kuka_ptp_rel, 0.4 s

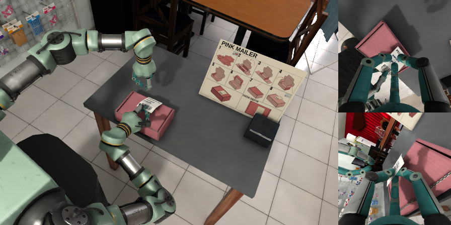R joints 41 18 -69 120 7 -99 -85, 560 -8 932, 96 15 -24, -24 -4 -97, 0, tips 0 -7 146, 5 4 146, -5 4 146. L joints 99 7 -98 56 -115 105 16, 632 49 987, 7 1 -100, 100 2 7, 15, tips 0 16 147, 13 -8 146, -13 -8 146. Torso joints 343. Base. Camera 77 -424 1753, 52 31 -80, 60 -80 7

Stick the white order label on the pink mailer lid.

R: PTP_REL {A1 -1.86, A2 -0.60, A3 0.89, A4 -0.39, A5 2.44, A6 -1.78, A7 0.03}
R: GRIP(35.9)
L: PTP_REL {A1 -3.26, A2 -4.89, A3 0.07, A4 -6.87, A5 0.37, A6 -0.47, A7 2.08}
L: GRIP(15.4)
